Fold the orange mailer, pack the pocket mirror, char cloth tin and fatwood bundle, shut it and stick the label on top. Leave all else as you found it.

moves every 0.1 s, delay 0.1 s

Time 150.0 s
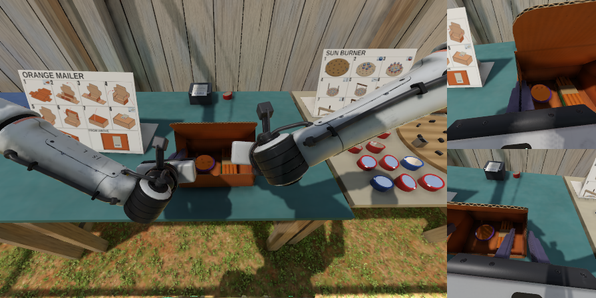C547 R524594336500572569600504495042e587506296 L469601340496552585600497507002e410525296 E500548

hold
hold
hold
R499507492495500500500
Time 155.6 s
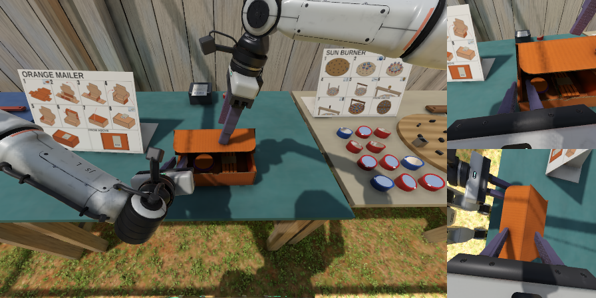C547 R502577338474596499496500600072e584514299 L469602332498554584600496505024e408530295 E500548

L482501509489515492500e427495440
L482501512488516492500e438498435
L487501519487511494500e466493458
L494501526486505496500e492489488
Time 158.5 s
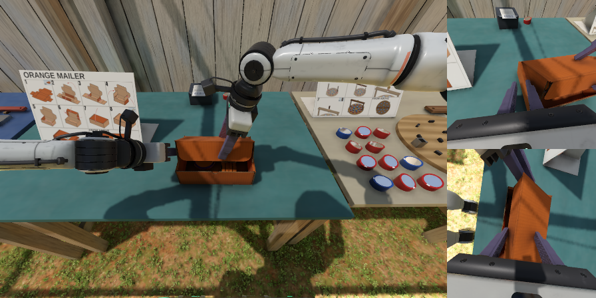C547 R502594340474596511501489599072e586519301 L462606345526571565597479485025e381529273 E500548

R500516497513500499500
R500519495514500500500
R500518494511500500500
R500516492501500500500
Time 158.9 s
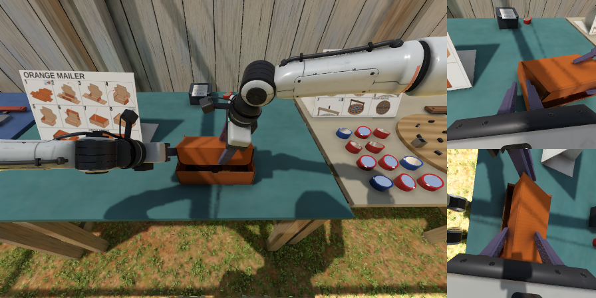C547 R502597339475594524501476597073e588517300 L462606345526571565597479485025e381529273 E500548

R500513489490500500500 L499517500
R500513488483500500500 L498508504497501503500
R500513488481499500500 L496497507496502503500
R500513491482499500500 L488488510495502502500
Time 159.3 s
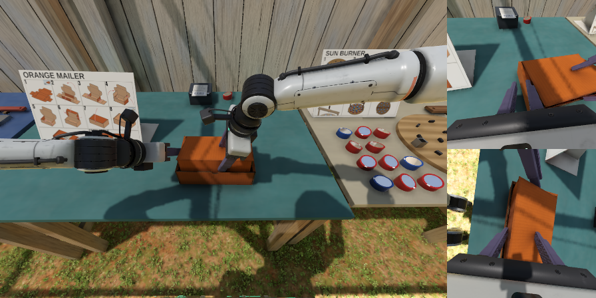C547 R502602335474594521502479598074e588519300 L462606345526572564596479484025e381529273 E500548

R500511495486500501500 L481479510495501501500
R500511497491500500500e494509503 L469471508494500501500e488487479
R500512498e494505503 L462467508493500501500e487490475
R500512499498500499500 L466470507e489492478
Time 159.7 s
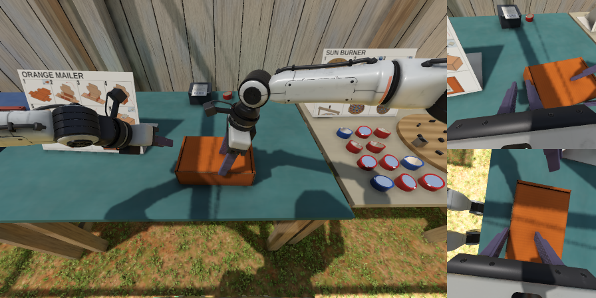C547 R502606333474596502501498600072e586525301 L453597348526578557597479484024e378522267 E500548

L475477507498501500500
L486488505
hold
hold
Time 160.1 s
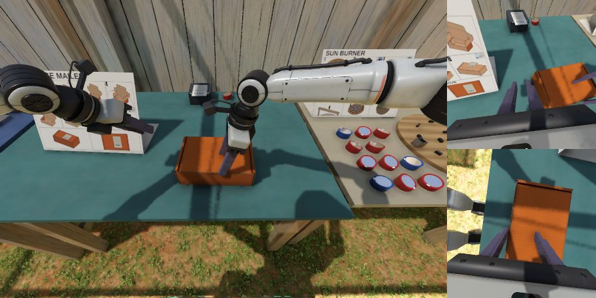C547 R502607333474597500501500600072e586525302 L442587351527580554596479484024e374520260 E500548

L500501501
R499508499
R500496499
R501482499
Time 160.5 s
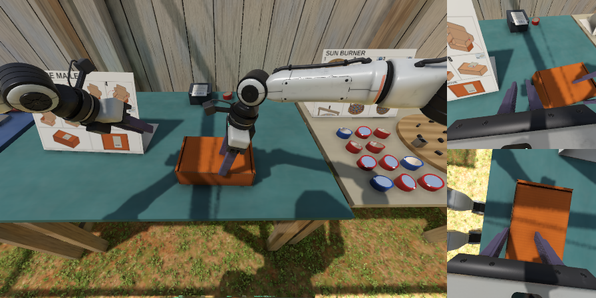C547 R502606333475597500501500600072e585525302 L442586351526580554596479484024e374520260 E500548

R508476501
R520482502
R539494504e531496487
R555502504e542501481 L500501500
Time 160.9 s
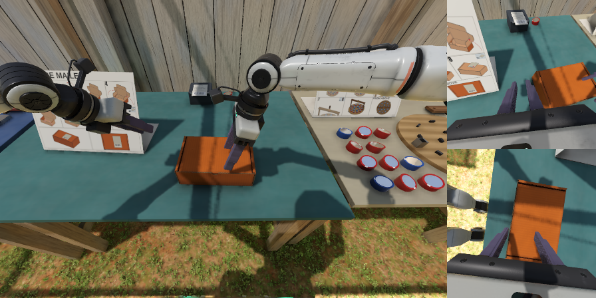C547 R508599333475597501501500600072e590522299 L442586351526580554596479484024e375520259 E500548

R565507503e548505475
R566510502e545508473
R554511501e534509477
R538510502e521506484
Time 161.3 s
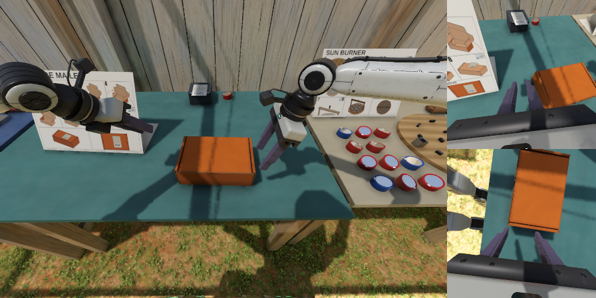C547 R536602334474597501501500600072e609523289 L442586351526580554596479484024e374520259 E500548

R520506502
hold
hold
hold
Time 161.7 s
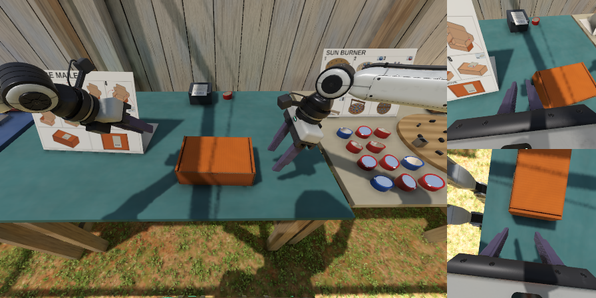C547 R543604335474597500501500600072e615525285 L442586351526580554596479484024e374520259 E500548

B500500499
B500500491
B500500476
R501500500 L501500500 B500500459
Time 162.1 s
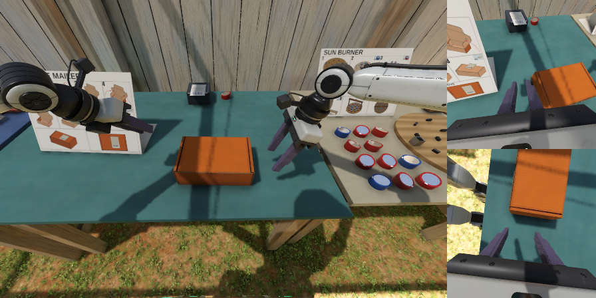C547 R543604335475597500501500600072e615525286 L442586351526580554596479484024e374520258 E500548

R502500499 L502500501 B500500446
B500500437
B500500434
B500500436
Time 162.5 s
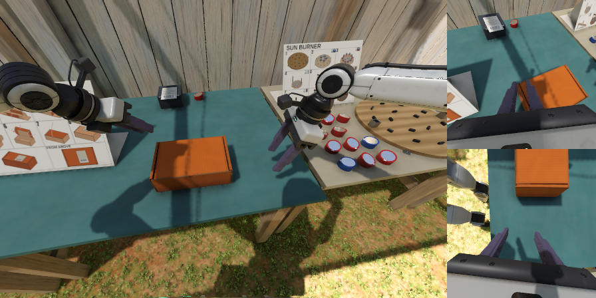C547 R543603334475597500501500600072e614525288 L442586351526580554596479484024e374520256 E500548

B500500442
B500500453
B500500468
B500500486
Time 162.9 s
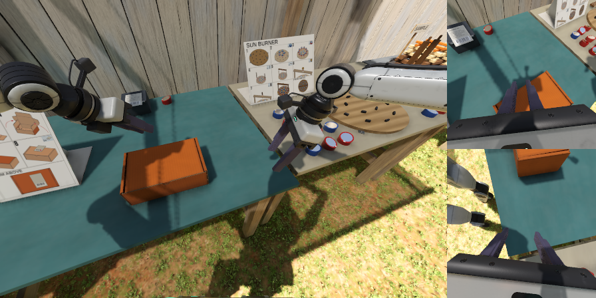C547 R543603334474597500501500600072e614525286 L442586351526580554597479484024e374520258 E500548

R498500501 L498500499
hold
hold
hold
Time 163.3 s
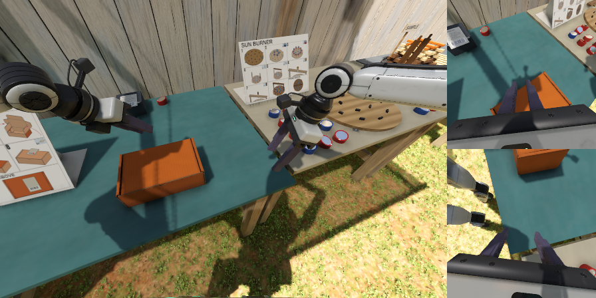C547 R543603335474597500501500600072e615525285 L442586351526580554596479484024e375520259 E500548

L490504512502504508520
L479508525504508517500
L469512538506511526500
L461513547508514532500
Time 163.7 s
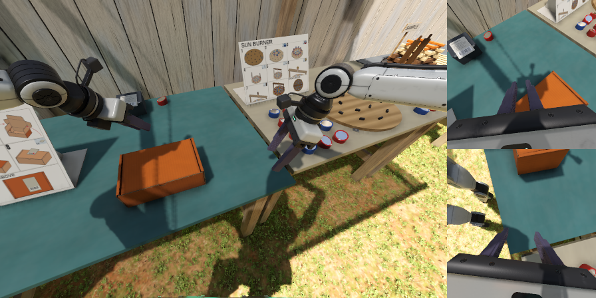C547 R543603335475597500501500600072e615525285 L436589358517582555597496476024e376519263 E500548

L457513551508515535500
L456512552508515536500e521506529
L457512553509516536500e519516527
L457511554509516536500e519519525
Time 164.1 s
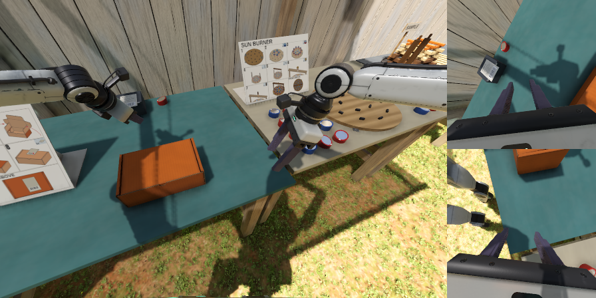C547 R543603335475597500501500600072e615525285 L417594380488576563577547457044e385519276 E500548

L458510553509515535500e519523523
L462509550509515534500
L470507540508512528500
L479504528506509519500e510522510
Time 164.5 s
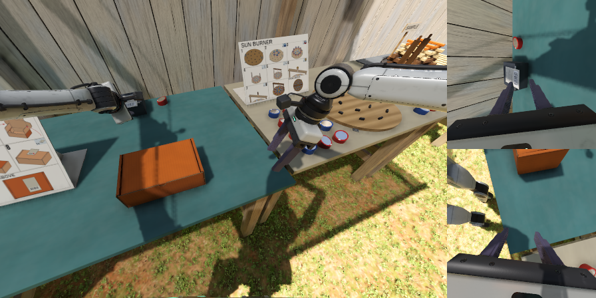C547 R543604335475597500501500600072e615525285 L400599402470557576532581452044e394529286 E500548

Re500501500 L489502514503505510500e503517503
L496501505
hold
hold
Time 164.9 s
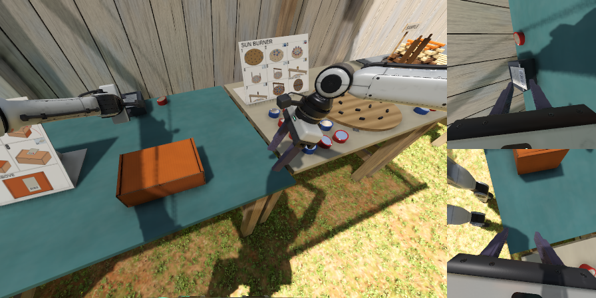C547 R543603335475597500501500600072e615525285 L395600408468551580519586453044e397534289 E500548

hold
hold
L499500499
hold
hold
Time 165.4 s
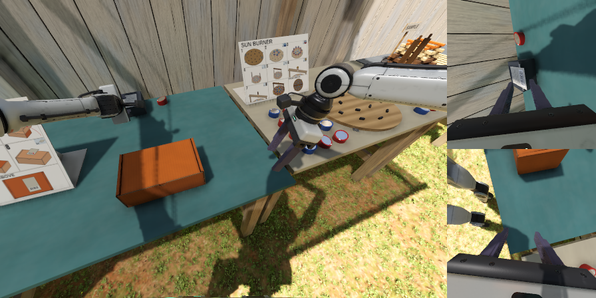C547 R543603335474597500501500600072e615525285 L395600408468550580519586453044e397535288 E500548

hold
L498506507500498501500
L495513515500497502500
L495515517499498502500
L494511516
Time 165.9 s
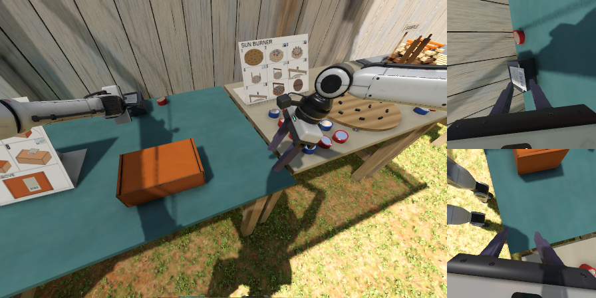C547 R543603335475597500501500600072e615525285 L394603411465550579519587454044e401537291 E500548

L494509514
L494508512
L497505507
L499501503
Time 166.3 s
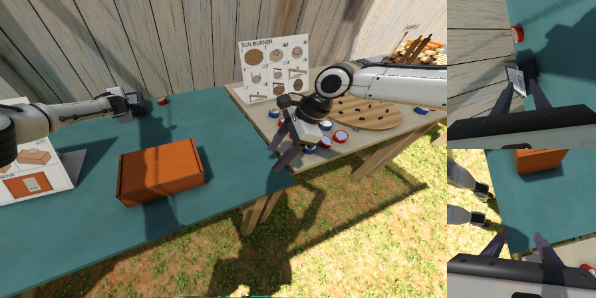C547 R543603335475597500501500600072e615525285 L391607417464550579518586453044e409543295 E500548

hold
L500500500
L500500500500499500460
L500500500500499500460
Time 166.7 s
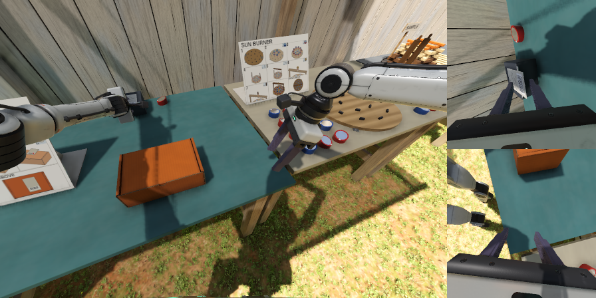C547 R543603335475597500501500600072e615525285 L391608418464550579518586453044e410544296 E500548

L500500500500500500460
hold
L499500500500500500460
hold
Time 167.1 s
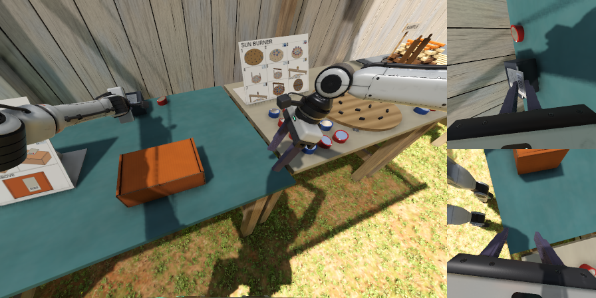C547 R543603335475597500501500600072e615525285 L391608418464550578519586453009e410544296 E500548

L500504499500500500500
hold
R497500501 L501508498
R485499502500498501500 L500498500
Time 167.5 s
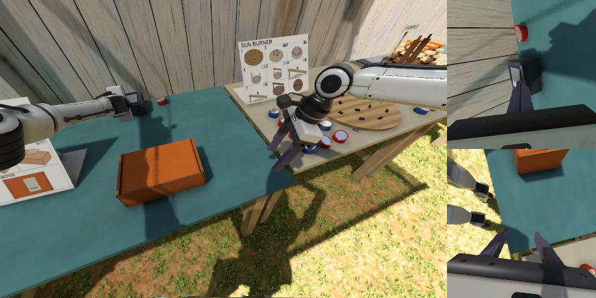C547 R543603335474597500501500600072e615525285 L391605419463548580518588456000e409544296 E500548

R470498503499495502500 L499485502
R454496504499493503500 L498471507
R443494505500492504500e463500525 L496463510
R437495507500491505500e457500525 L497460510
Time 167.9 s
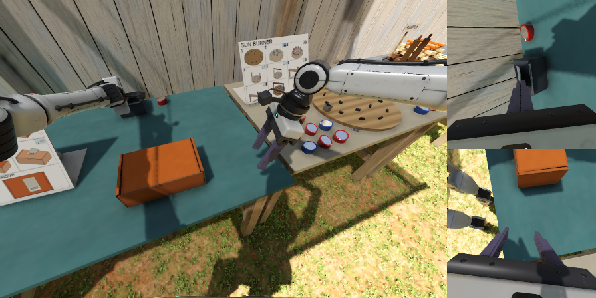C547 R527602336471596497493501600072e608526291 L390597420464550579518587454000e409540296 E500548

R436495509499490505500e453504523 L498458506
R435496508499490506500e449508521 L503465498
R435497507500490506500 L509476488499500500500e486475491
R436498507500491505500 L518488474498500500500
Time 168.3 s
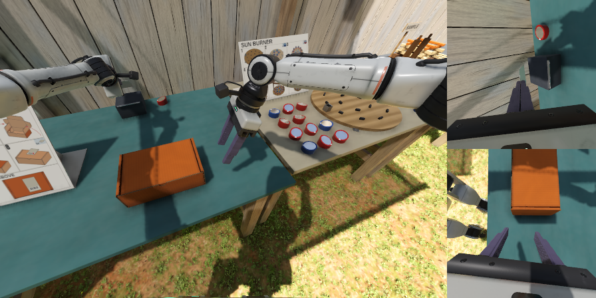C547 R499600339465593490478502597072e586527301 L391581421464550579518587453000e408532296 E500548

R440499506500492505500 L528496461498500499500
R452500503501494504500 L534501452498500499500
R467500502501496503500 L539502448497500499500
R484500502 L541502446496500499500e484487484
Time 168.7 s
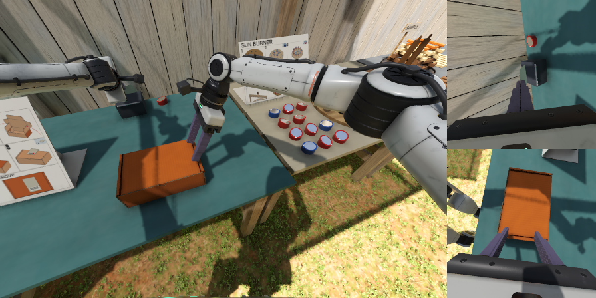C547 R476600341461591485466501594072e563533305 L404579403464552577519585451000e397523288 E500548

L541501445496500499500e489487487
L541502445497500498500e492490490
L541502445497500498500e497493495
L540502445496500499500e502492499
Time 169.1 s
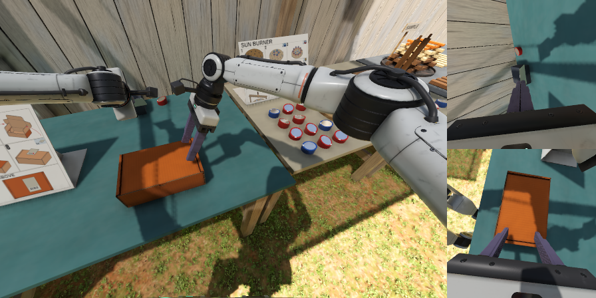C547 R473600341460591485466500594072e559534305 L422579379466556575520582447000e391518282 E500548

L541502445496500499500e506492503
L541502446497500499500e512492508
L541502446497500499500
L541502446496500499500
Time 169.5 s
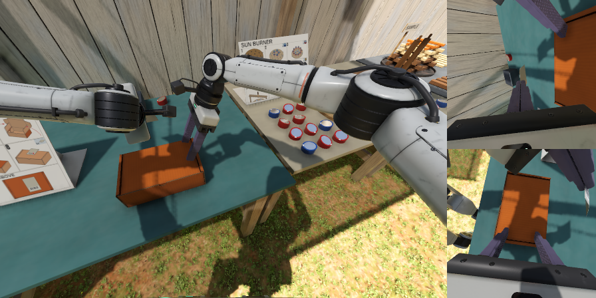C547 R473600341460591485466500594072e559534305 L439580355467560573521580444000e393514282 E500548

L539502448496500499500
L531502458497500499500e527494516
L522502471
L512501485499499499500
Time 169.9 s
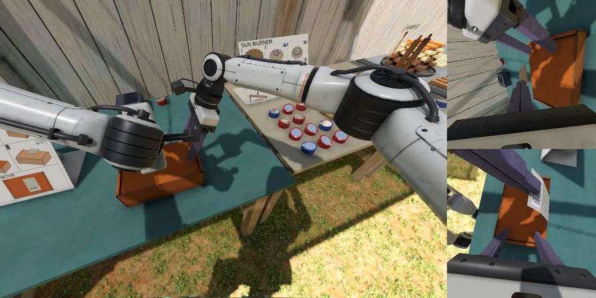C547 R473600341460591485466500594072e559534305 L454580336469563571521578441000e403512289 E500548

hold
hold
L500500500499500500500
hold
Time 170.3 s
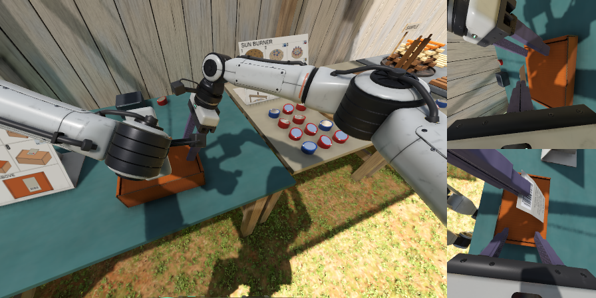C547 R473600341460591486466500594072e559534305 L456580333468564570522577440000e407511291 E500548

hold
hold
hold
L501500500
R499500500 L501500501
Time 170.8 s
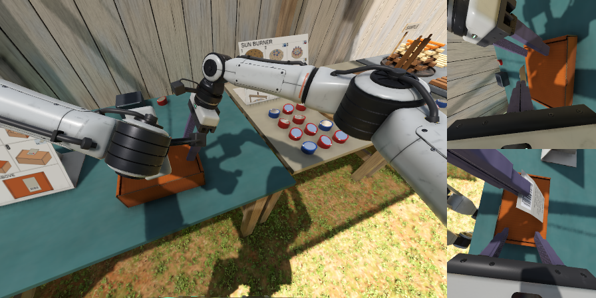C547 R473600341460591486466500594072e559534305 L456580333468564570522576440000e407511291 E500548

hold
hold
hold
R500507500 L500511499501501500500
